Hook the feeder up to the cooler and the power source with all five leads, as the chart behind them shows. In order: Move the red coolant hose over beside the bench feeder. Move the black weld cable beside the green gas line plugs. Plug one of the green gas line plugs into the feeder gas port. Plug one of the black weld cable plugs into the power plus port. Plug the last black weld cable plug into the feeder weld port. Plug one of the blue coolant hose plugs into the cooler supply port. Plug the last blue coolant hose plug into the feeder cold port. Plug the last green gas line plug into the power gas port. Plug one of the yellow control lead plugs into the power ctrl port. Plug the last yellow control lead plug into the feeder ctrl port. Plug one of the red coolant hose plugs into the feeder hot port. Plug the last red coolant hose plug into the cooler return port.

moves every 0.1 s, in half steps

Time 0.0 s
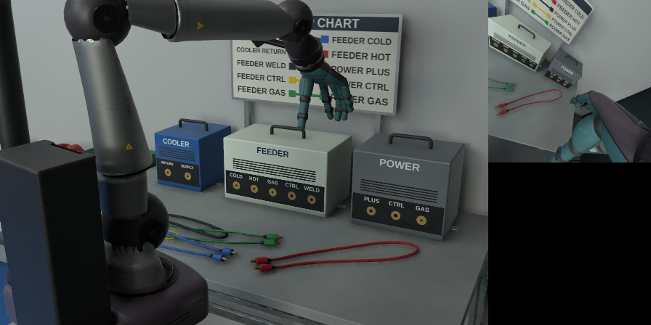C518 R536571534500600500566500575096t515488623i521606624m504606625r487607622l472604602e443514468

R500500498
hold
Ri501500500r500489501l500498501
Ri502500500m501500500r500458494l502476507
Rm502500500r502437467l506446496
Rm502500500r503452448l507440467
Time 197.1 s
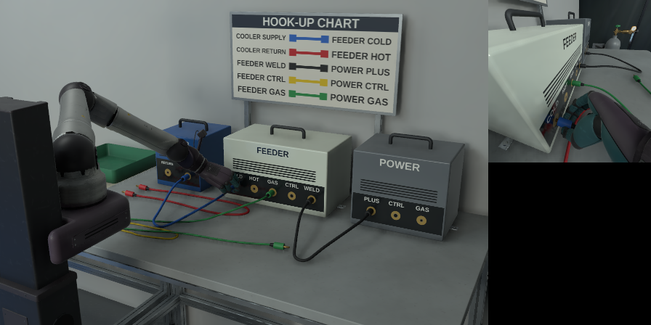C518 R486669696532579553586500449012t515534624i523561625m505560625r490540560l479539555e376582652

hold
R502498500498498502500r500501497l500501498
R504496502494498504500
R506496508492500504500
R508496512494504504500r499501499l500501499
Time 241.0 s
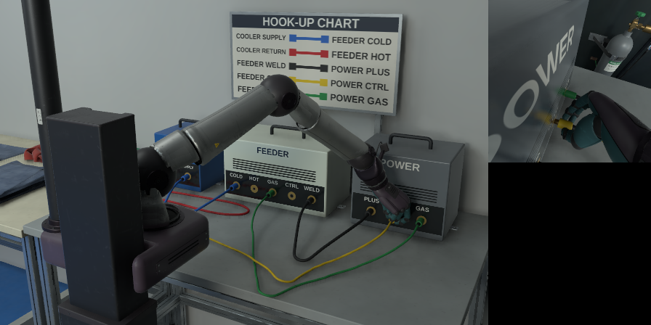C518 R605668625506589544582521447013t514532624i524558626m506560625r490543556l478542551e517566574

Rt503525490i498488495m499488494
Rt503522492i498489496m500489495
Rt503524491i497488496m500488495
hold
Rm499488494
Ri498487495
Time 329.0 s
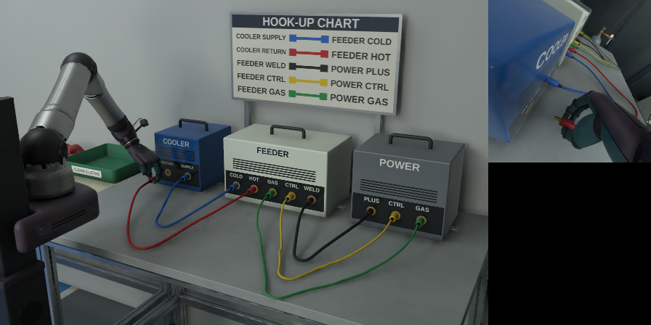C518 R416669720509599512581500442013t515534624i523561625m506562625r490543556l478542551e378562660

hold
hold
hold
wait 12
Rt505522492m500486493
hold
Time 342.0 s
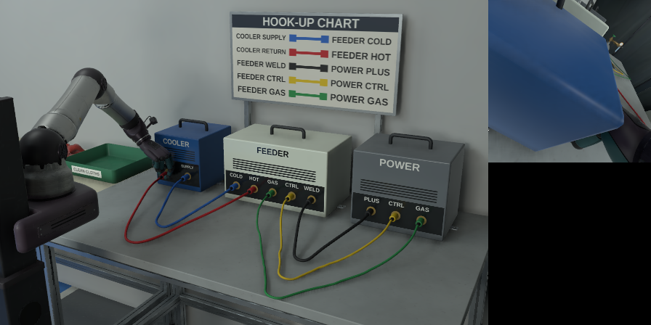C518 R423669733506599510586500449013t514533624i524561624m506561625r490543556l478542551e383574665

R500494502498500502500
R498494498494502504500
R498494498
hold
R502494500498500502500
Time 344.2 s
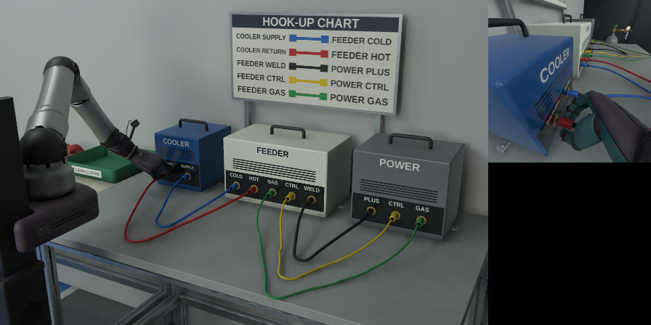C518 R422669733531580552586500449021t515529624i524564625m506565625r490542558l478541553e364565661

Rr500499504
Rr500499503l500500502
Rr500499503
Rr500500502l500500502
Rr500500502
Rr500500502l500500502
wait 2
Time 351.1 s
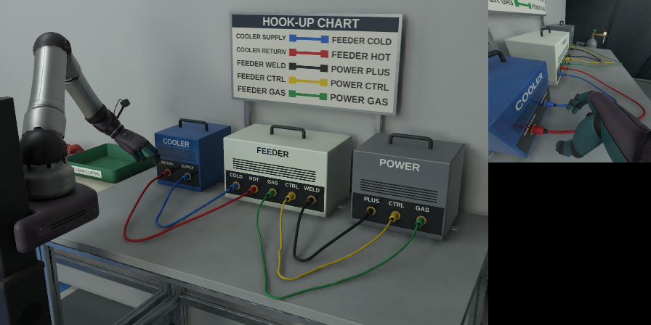C518 R412647717532586539578500437063t514508625i524586625m506586626r490541563l479539558e363544648

R447420404486500510500r500500502
R453434417488500510500
R464448435490500508500r500499501
R477468457r500499501
R489482476
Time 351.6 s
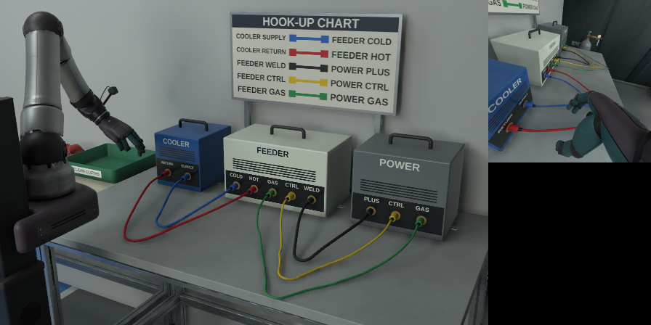C518 R403635701526591533578501437063t515508625i523586626m506586626r490541565l479539559e364531634

hold
R500496494498502500500
hold
hold
R500500498500500500500
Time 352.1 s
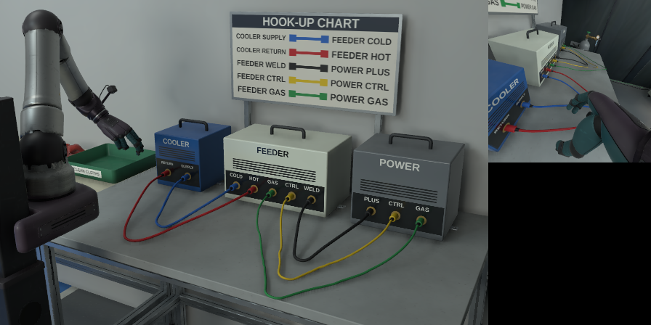C518 R403634700526591532577500436063t515508625i523586626m506586626r490540566l479539559e364530633

hold
hold
R502498498
hold
hold
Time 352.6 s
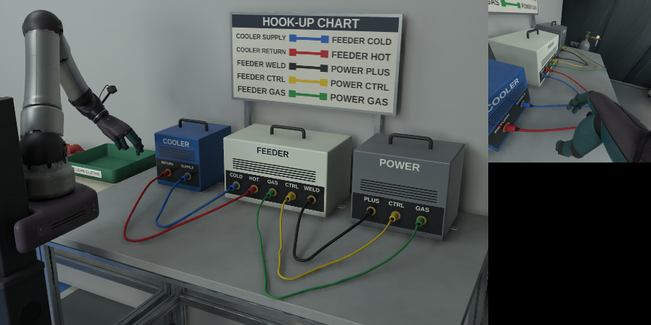C518 R403634700526591532577500437063t515508625i523586626m506586626r490540566l479539559e364531633

hold
hold
hold
hold
hold
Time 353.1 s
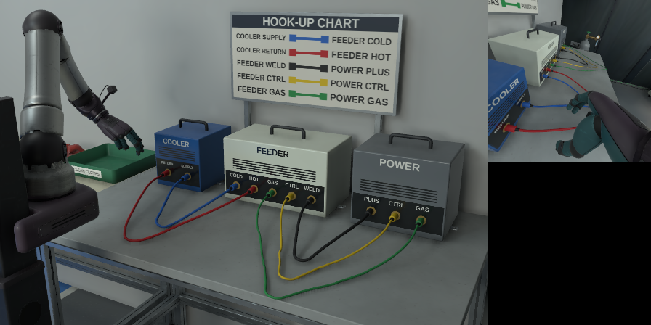C518 R403634700526591532577500437063t515508625i523586626m506586626r490540566l479539559e365530633

done
